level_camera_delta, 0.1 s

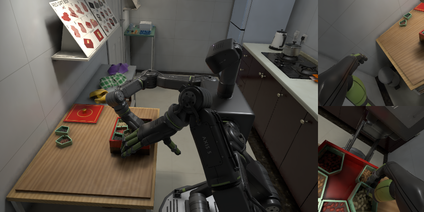R -89 690 807, -11 99 2, 97 11 -22, 0, tips 15 40 124, 23 53 125, 6 53 125, -10 43 56, -22 42 50. L -3 455 456, 1 100 -1, 100 -1 -4, 96, tips 15 30 113, 21 -123 113, 4 -124 114, -12 -124 110, -29 -119 91. Base. Camera 798, 2 54 84, 100 -4 0

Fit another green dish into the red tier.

R499505500t502514494i498492497m499493497r500499500l501499501 L500500500t500500500i500500500m500500501r499499500l500498499 B500500500
